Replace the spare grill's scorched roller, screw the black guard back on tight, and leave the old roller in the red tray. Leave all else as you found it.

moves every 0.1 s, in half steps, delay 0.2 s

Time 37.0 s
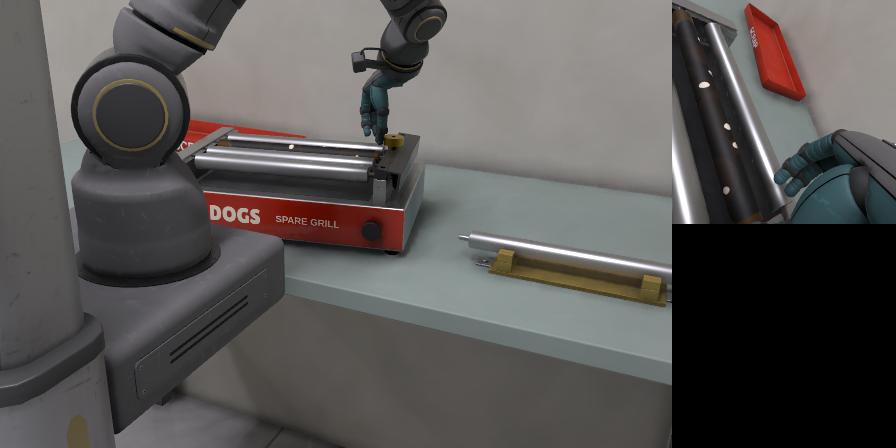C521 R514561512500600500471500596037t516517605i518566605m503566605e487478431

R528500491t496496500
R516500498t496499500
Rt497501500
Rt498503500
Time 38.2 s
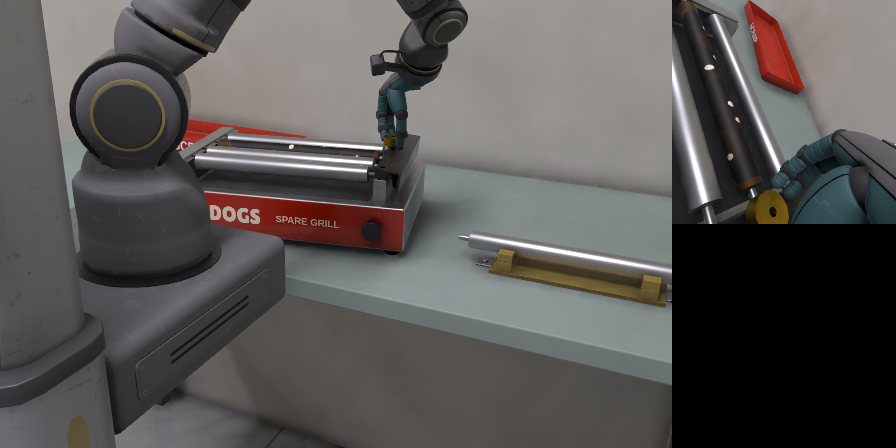C521 R520561508500600500471500596038t513510604i518560605m504562605e489479428

Rt500507500m500499500
Rt501521497i500489497m500496498
Rt503535490i499480492m500492496
Rt504538484i499474488m500488495
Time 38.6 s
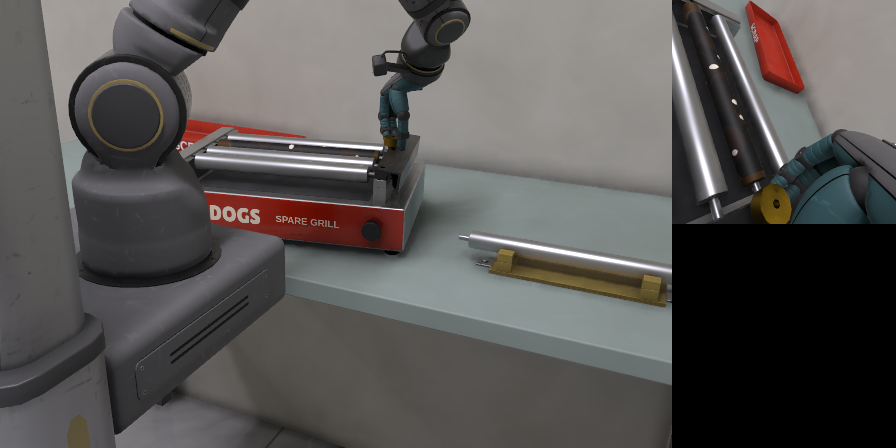C521 R520561507500600500471500596033t513512605i518558606m504558605e488478427

Rt504529488i499477490m500492497
R500500500t503525491i499477492m500492498
R500500500500494500500t502519494i499482494m501494499
R500500500500482500500t502516495i500484495m501496499
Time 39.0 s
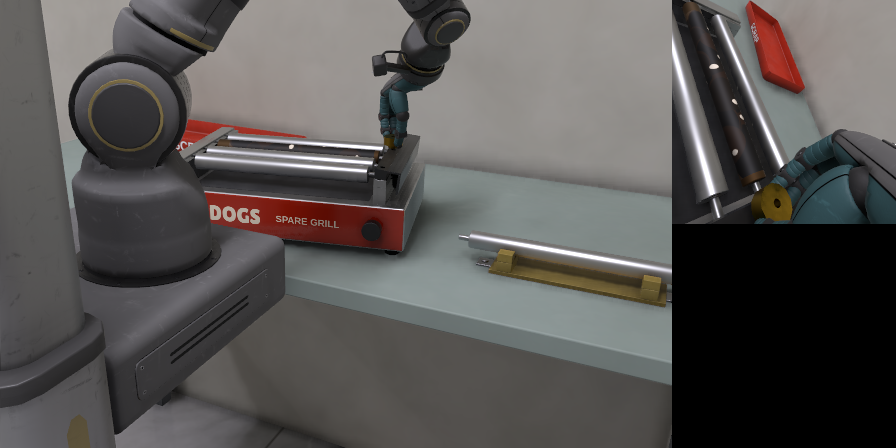C521 R520561506500600500471500596020t513522603i518556605m503554603e488478427

R503500500500460500500t500511497i503487497m501498500
R500500500500434500500t499507498i501490497m500499500
R500500500500416500500t499504499i500492498m500500501
R502500499500406500500t499503499i499493498
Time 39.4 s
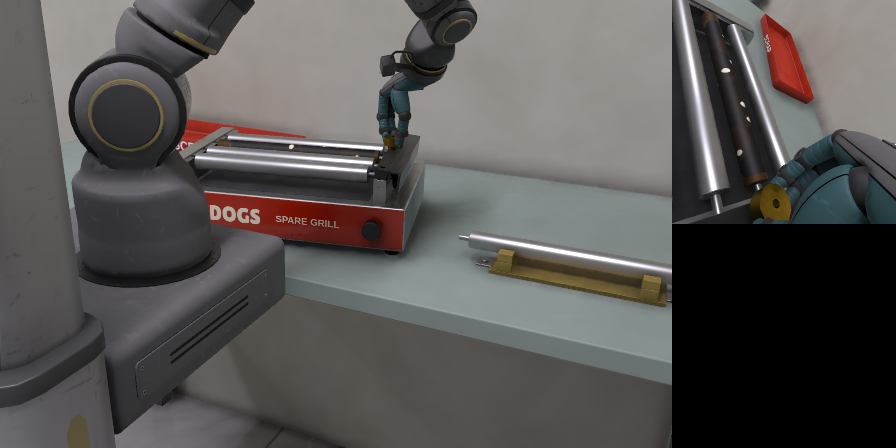C521 R520561507500600500457500591022t513521604i518556606m504554604e490480428

R502500499500416500500i500493498
R503500498500434500500t501508499i499491498m500498499
R503494498500460500500t501510498i499489497m500497499
R502486499499480498500t501511498i499488497
